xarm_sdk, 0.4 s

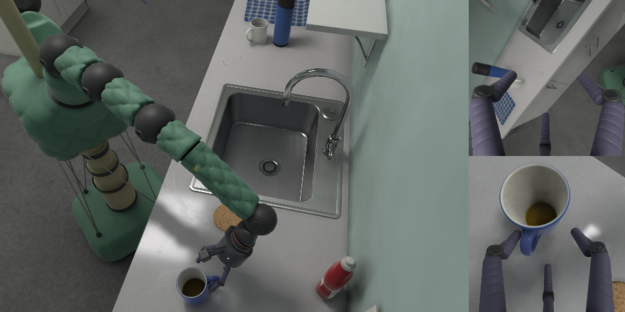R 61 -848 218, -57 9 -82, -27 92 29, 87. L 455 34 490, 31 -67 -68, -95 -26 -18, 102. Camera -70 -1102 1162, 36 46 -81, 79 -61 1
right.set_servo_cartesian([60.5, -847.8, 217.7, 160.5, -29.7, -153.7])
right.set_gripper_position(724)
left.set_servo_cartesian([455.3, 33.9, 490.0, -164.9, -45.5, -85.5])
left.set_gripper_position(850)

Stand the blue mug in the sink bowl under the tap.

right.set_servo_cartesian([57.1, -847.2, 212.7, 160.8, -29.8, -153.8])
right.set_gripper_position(391)
left.set_servo_cartesian([455.2, 34.3, 490.0, -164.8, -45.5, -85.5])
